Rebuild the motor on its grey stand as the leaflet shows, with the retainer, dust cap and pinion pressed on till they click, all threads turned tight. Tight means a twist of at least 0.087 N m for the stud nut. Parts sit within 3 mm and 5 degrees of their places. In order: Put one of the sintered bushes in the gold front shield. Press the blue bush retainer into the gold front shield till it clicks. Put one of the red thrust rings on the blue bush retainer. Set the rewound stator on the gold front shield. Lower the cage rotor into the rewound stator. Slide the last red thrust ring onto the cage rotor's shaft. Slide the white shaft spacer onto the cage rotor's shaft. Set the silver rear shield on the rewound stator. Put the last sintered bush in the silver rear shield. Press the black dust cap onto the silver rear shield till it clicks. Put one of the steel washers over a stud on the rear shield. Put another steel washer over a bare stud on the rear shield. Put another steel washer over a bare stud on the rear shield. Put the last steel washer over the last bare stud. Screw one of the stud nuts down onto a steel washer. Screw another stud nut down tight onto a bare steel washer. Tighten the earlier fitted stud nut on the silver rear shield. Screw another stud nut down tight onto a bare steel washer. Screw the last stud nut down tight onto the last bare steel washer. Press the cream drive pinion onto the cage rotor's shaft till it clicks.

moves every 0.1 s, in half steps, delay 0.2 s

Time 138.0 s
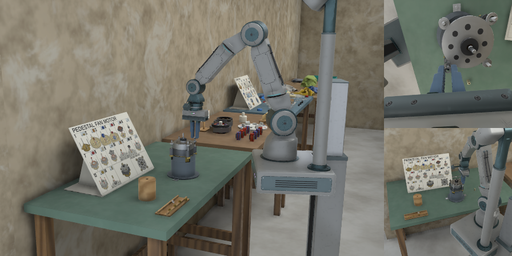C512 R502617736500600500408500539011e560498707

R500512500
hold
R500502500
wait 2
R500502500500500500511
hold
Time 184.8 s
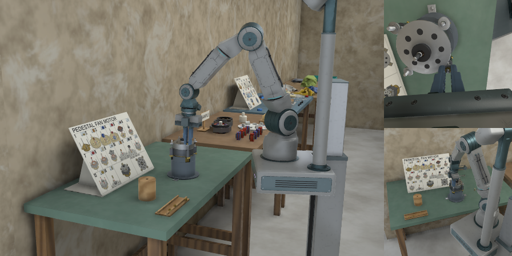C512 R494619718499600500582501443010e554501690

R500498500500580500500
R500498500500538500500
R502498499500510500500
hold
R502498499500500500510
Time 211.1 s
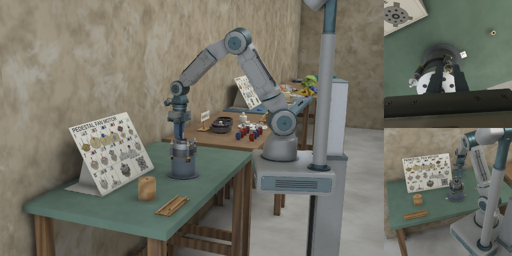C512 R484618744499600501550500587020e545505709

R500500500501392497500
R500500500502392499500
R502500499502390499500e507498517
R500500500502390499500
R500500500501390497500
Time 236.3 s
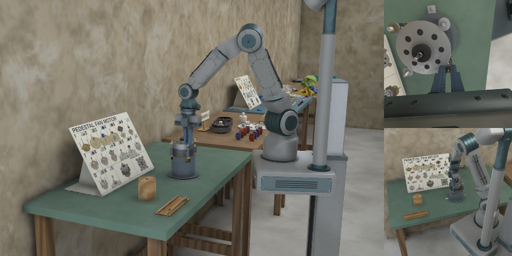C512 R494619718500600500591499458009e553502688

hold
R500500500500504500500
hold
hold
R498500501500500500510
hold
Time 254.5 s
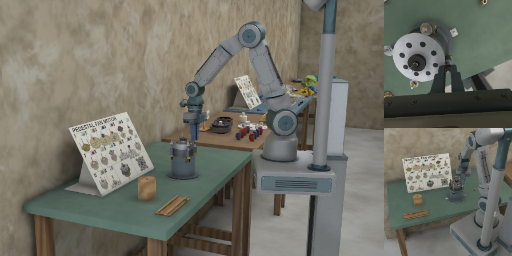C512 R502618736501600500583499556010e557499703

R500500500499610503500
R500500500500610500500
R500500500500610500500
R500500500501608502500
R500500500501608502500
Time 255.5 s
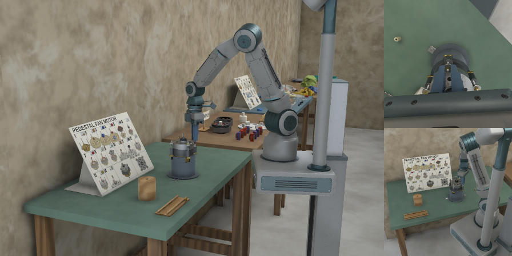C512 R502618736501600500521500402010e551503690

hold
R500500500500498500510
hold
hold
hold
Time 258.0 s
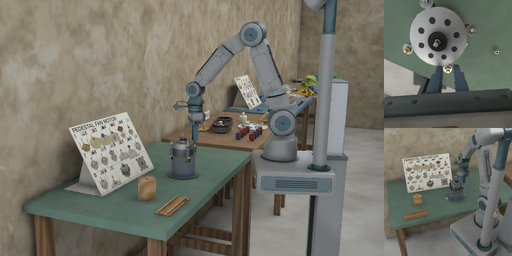C512 R502618736501600500461500592020e560498710

R500500500502390499500
R500500500500390500500
R500500500500390500500
R500500500500390500500e502500506
R500500500502390499500
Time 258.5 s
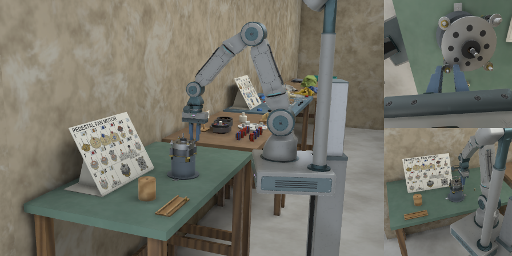C512 R502618736500600500401500517020e561498714

R500500500502390499500
R501498502499402498500
R500498500499440498500
R500500500500478500500
hold
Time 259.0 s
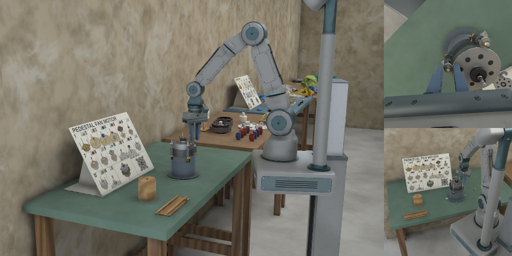C512 R502618736501600500423500436020e562498716

R500500500
R500500500500502500489
hold
R500500500500500500500
hold
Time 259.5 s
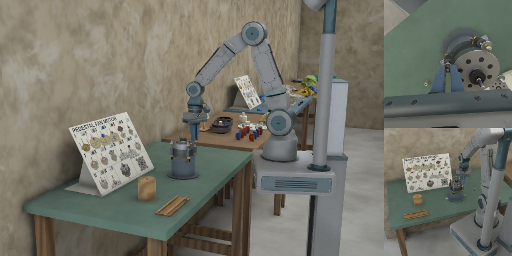C512 R502618736500600500424500435010e562498716

R500500500500510500500
R500500500500548500500
R500500500500588500500
R500500500498608501500
R500500500499610503500
R500500500501610502500
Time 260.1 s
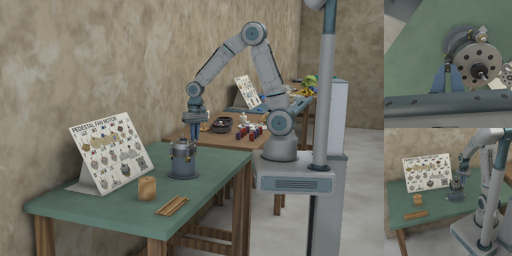C512 R502618736500600500404501473010e561498714

R500500500500610500500
R499500498498610501500
R499500498498610501500
R498500501500610500500
R498500501500610500500
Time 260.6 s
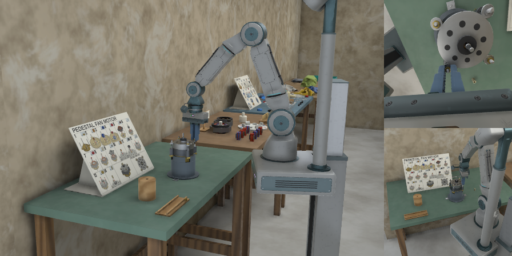C512 R502618736500600500426500567010e560498711

R498500501500610500500
R498500501499610503500
R498500501501610502500
R498500501501610502500
R498500501500608500500e491504478
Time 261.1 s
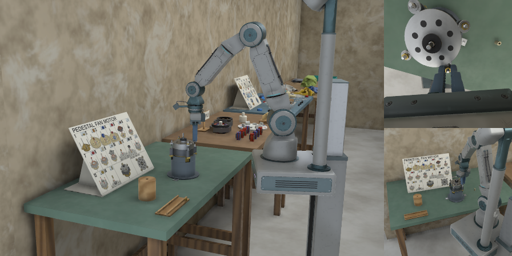C512 R502618736500600500517500598010e559499708

R498500501498608501500
R498500501499610503500
R498500501501610502500
R498500501500610500500
R499500503500610500500
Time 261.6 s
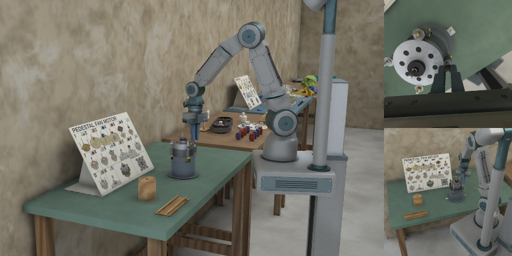C512 R502618736500600500592500538010e557499703

R501500502501610502500
R501500502501610502500
R501502502501610502500
R500502500500610500500e484510465
R500502500500610500500
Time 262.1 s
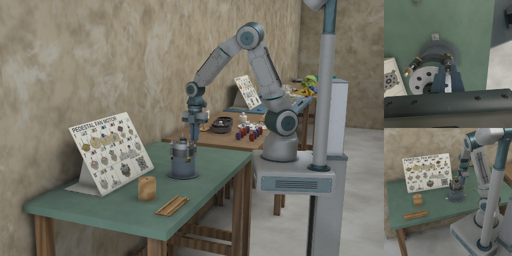C512 R502618736500600500582500442010e554501697

R500502500500600500500
R500500500501560502500
R500500500500522500500
hold
hold
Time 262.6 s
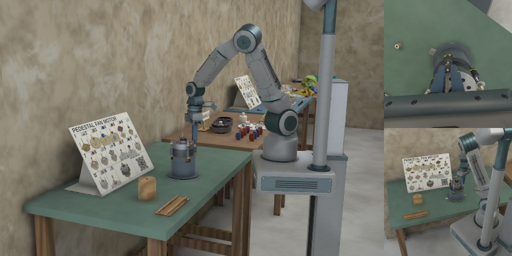C512 R502618736500600500518500402010e551503690

R500500500500498500510
hold
hold
hold
R501500502500490500500
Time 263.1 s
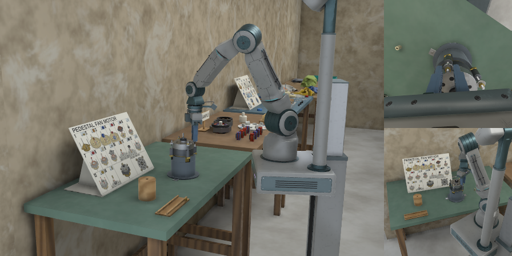C512 R502618736501600500518500402020e551503690

R501500502500452500500
R500500500500412500500
R502500499500392500500
R500500500500390500500
R500500500500390500500
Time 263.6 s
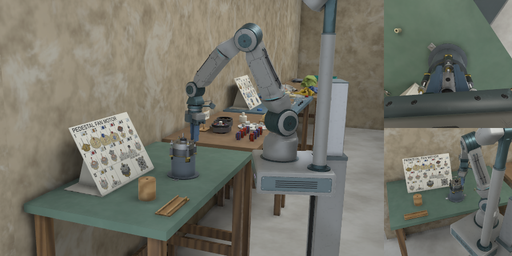C512 R502618736500600500566500425020e554501695

R500500500500390500500
R500500500502390499500
R500500500502392499500
R500500500500392500500
R500500500499390498500
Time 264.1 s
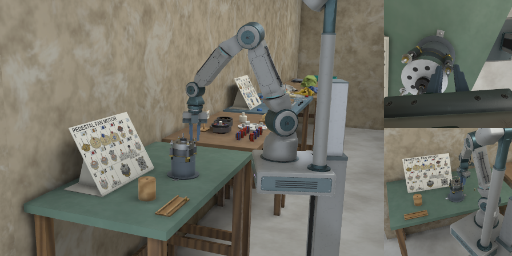C512 R502618736500600500599500515020e557499702

R500500500499390498500
R500500500500390500500
R500500500500390500500
R501498502502390499500
R500500500502390499500
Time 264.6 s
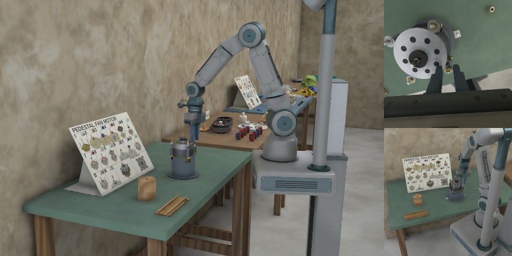C512 R502619736500600500540500592020e558499707

R500500500500390500500
R500500500500390500500
R500500500500392500500
R500500500502392499500
R500500500502390499500
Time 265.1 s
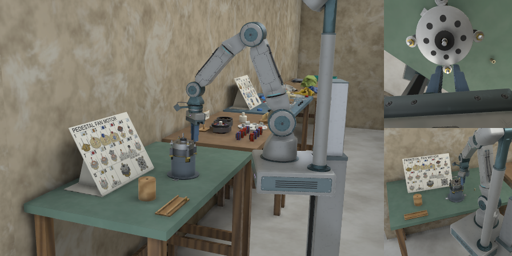C512 R502619736500600500444500583020e560498711

R500500500502390499500
R500500500499390498500
R500500500499390498500
R500500500500390500500e502498506
R500500500500390500500
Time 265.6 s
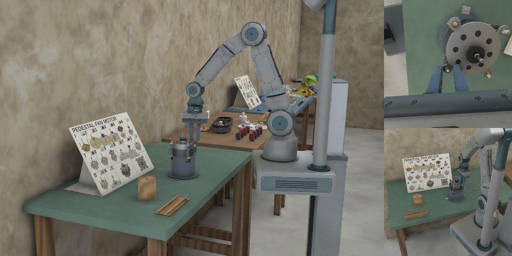C512 R502619736501600500400501497020e561498715

R500498500500400500500
R501500502500440500500
R500500500501478502500
hold
hold
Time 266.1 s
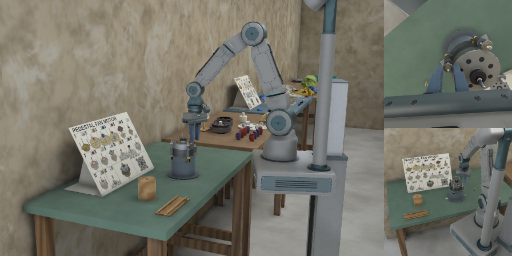C512 R502619736500600500424500435020e562498716

R501500502500502500489
hold
hold
hold
R500500500500510500500
R500500500500548500500
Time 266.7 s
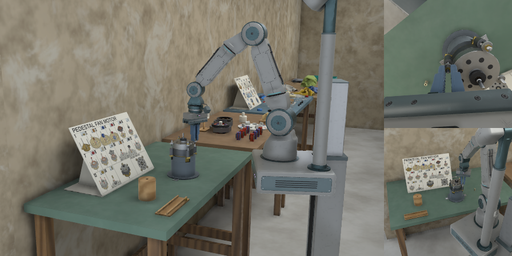C512 R502619736500600500424500435010e562498716

R500500500500588500500
R500500500498606501500
R500500500498610501500
R500500500498610501500
R500500500498610501500
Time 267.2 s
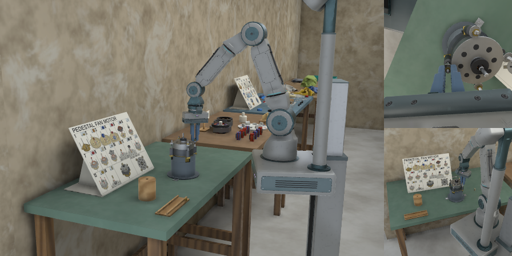C512 R502619736500600500400500493010e561498714

R500500500498610501500
R498500501500610500500
R498500501500610500500
R498498501498610501500
R498498501498610501500
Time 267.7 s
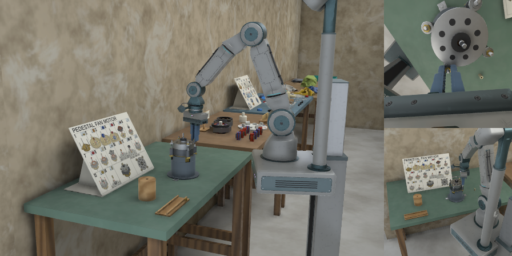C512 R502619736500600500441500581010e560498711

R498498501498610501500
R498498501501610502500
R498498501501610502500
R498498501499610503500
R498498501498610501500
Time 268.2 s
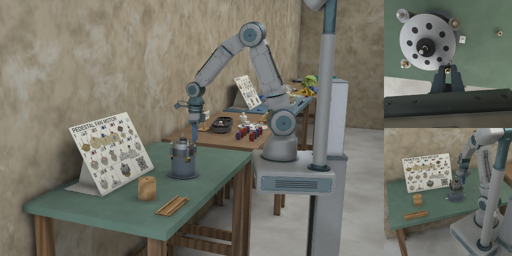C512 R502619736500600500537500593010e558499707

R498498501498610501500e490504476
R498498501501610502500
R498498501501610502500
R498498501499610503500
R498498501498608501500
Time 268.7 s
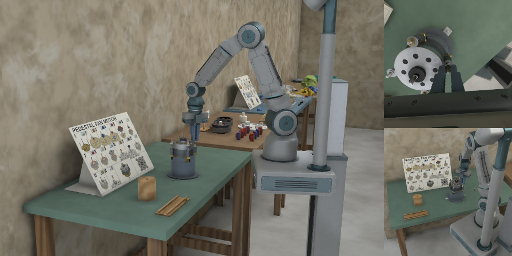C512 R502619736500600501598500519010e556499701

R500498500498608501500
R500498500501610502500
R500498500501610502500
R500498500500610500500
R500498500498600501500
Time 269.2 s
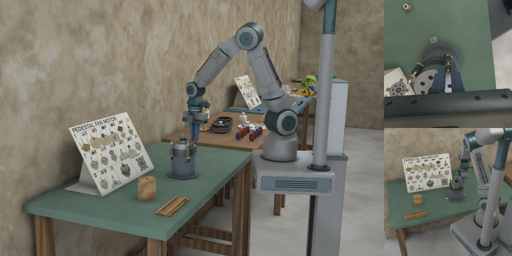C512 R502619736500600501568500427010e554501695

R500498500501560502500
R500498500500522500500
hold
hold
R500498500501498502510
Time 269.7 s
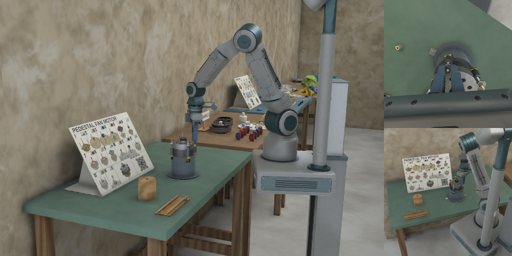C512 R502619736500600500517500401010e551502691

hold
hold
hold
R500502500499490498500
R500500500499452498500
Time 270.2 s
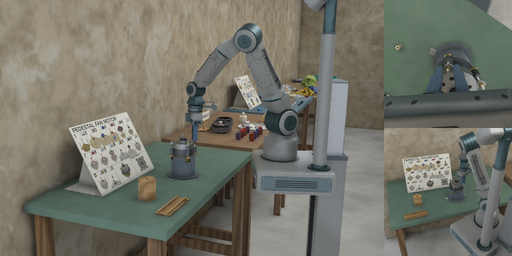C512 R502618736500600500518500402020e552502691

R501500502502412499500
R501498502502394499500
R500500500500390500500
R500500500500390500500
R501500502500390500500
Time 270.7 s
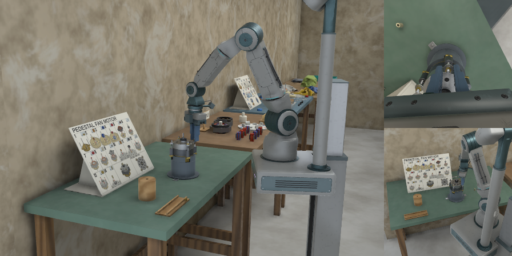C512 R502618736500600501573500431020e554500697

R500498500502390499500
R500498500502390499500
R500500500502390499500
R500500500499390498500
R500500500499392498500
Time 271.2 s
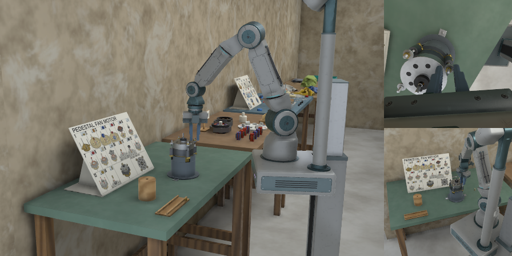C512 R502618736499600501597500525020e557499704

R500500500502392499500
R500500500502390499500
R500500500502390499500
R500500500500390500500
R502498499500390500500
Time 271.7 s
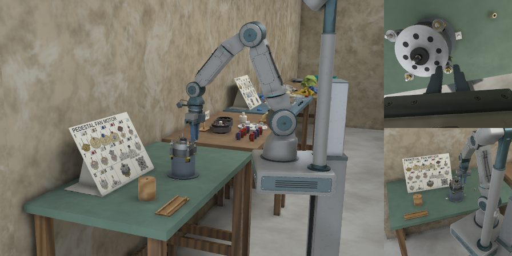C512 R502618736500600500531500595020e559498708

R502498499501390497500
R500500500502390499500
R498500501502390499500e502500506
R500500500500390500500
R500500500500390500500
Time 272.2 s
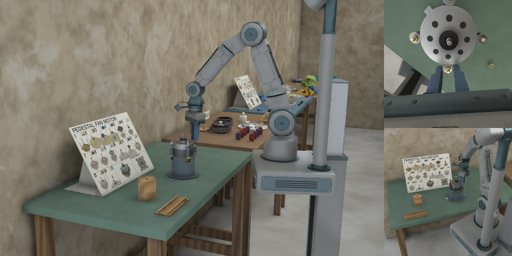C512 R502618736500600500436500577020e560498712

R501500502502390499500
R500498500502390499500
R499498498502390499500
R500500500502390499500
R500500500500402500500
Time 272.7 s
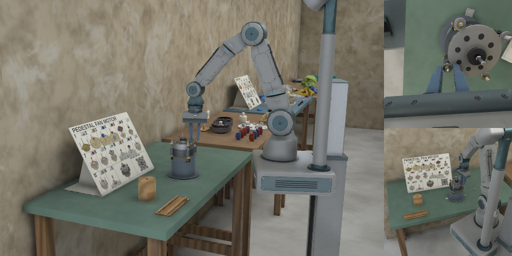C512 R502618736500600500401500487020e561498715

R500500500500440500500
R500500500500478500500
hold
hold
R500500500500502500489
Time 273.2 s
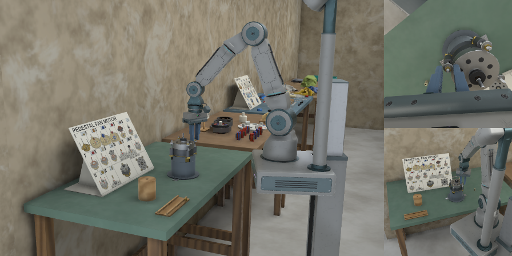C512 R502618736500600500424500435020e562498717

hold
R500500500500500500500
hold
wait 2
R500500500500546500495
R500500500500592500495
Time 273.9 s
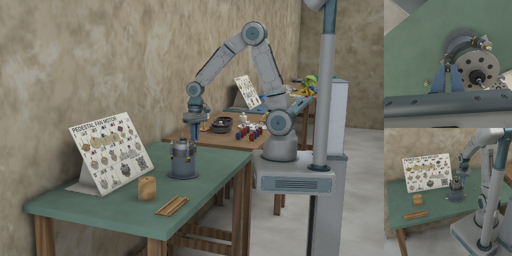C512 R502618736500600500424500435010e562498716

R500500500498612501495
R500500500498612501500
R500500500501614502500
R500500500501614502500
R500500500498614501500
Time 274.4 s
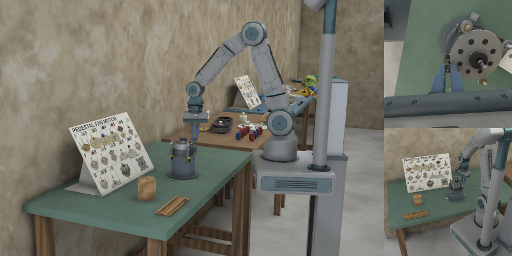C512 R502618736500600500401500513009e561498713

R500500500498612501500
R498500501500612500500
R498498501501614502500
R498498501501614502500
R498498501499612503500e493502479
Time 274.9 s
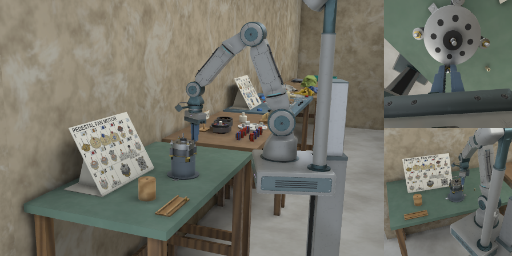C512 R502618736501600500461500592009e560498710

R498498501499612503500
R498498501501614502500
R498498501500614500500
R498498501500614500500
R498498501501612502500
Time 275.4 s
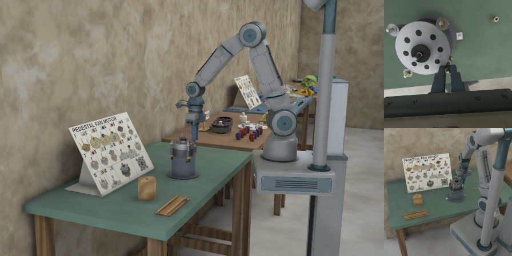C512 R502618736500600500560500580009e558499705

R498498501501608502500
R498498501499590503500
R498498501499570503500
R500498500501560502500
R500498500500558500500
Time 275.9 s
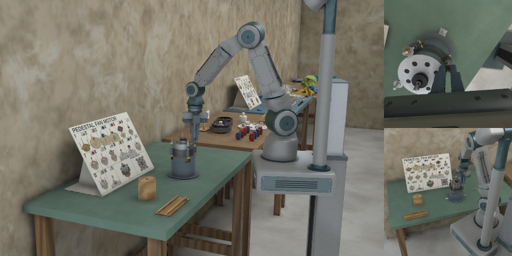C512 R502618736500600500600500501009e556500701

R500498500500556500500
R500498500501556502500
R500498500501558502500
R500498500500554500500
R500498500500534500500
